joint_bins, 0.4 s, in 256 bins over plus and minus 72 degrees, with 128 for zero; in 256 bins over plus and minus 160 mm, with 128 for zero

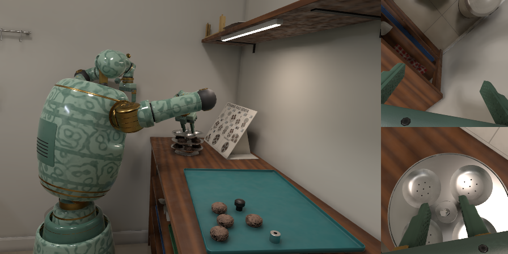R joints 125 34 -104 107 -123 77 36, 603 -100 129, 47 16 -87, 34 -94 0, 42. L joints 143 57 -99 114 164 -128 105, 445 263 241, 0 0 -100, 0 100 0, 110. Torso joints 183. Base. Camera -511 -1144 450, 72 67 -19, 69 -72 6

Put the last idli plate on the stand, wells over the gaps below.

132 130 129 132 130 131 127 97 128 128 128 128 128 128 128 255 128 128 128 128
